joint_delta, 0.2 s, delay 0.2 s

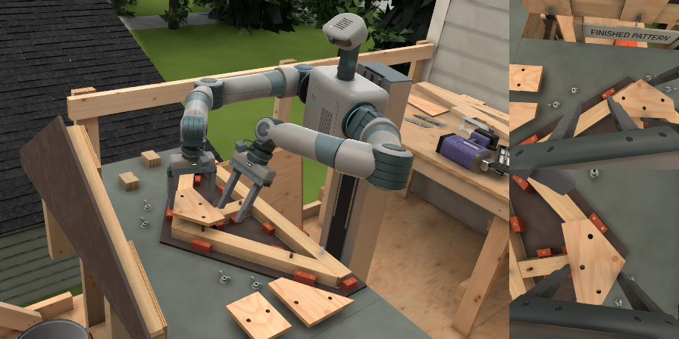R joints 90 -6 -85 62 -92 95 -17, 652 141 92, 0 -1 -100, 100 -8 0, 113. L joints 115 58 -108 125 -102 78 93, 591 313 161, 42 6 -91, 38 -92 12, 62. Torso joints 676. Base. Camera 1085 1395 977, -40 -77 -49, -91 41 9

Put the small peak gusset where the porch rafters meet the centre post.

R495499498502497495502490 B500500500
